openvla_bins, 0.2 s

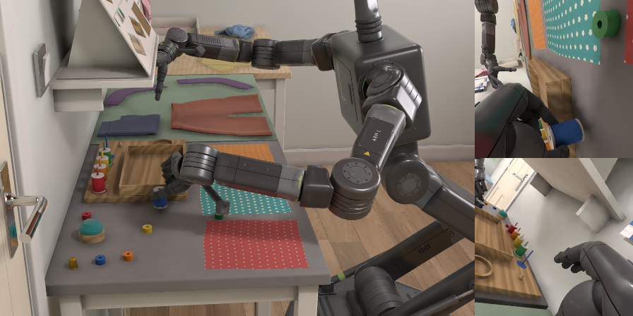R -258 -199 1998, -22 96 -18, -32 -25 -92, 96, tips 15 -12 123, 21 106 124, 4 106 125, -13 107 122, -28 104 102. L -173 77 1541, -75 45 49, -35 35 -87, 13, tips 15 -27 124, 15 -66 125, 7 -44 66, -10 -40 58, -22 -41 53. Base. Camera 1478, 0 -93 -38

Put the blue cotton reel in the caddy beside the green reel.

128 128 128 128 128 128 255 128 128 128 128 128 128 128 128 128 128 128 128 128 128 128 125 101 127 130 120 126 0 128 128 128 128 128 128 128 128 127 128 128 128 128 127 127 128 128 128
